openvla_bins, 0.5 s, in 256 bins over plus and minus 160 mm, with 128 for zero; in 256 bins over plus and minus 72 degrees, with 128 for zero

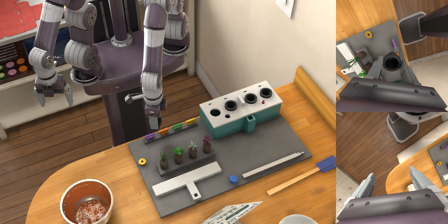R -410 -37 1686, 5 64 77, 100 0 -6, 94. L -48 31 1745, 4 64 77, 12 -77 63, 49. Base. Camera 1519, -5 -63 -77

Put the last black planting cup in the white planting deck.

128 128 128 128 128 128 255 216 97 132 128 128 128 105 128 128 128
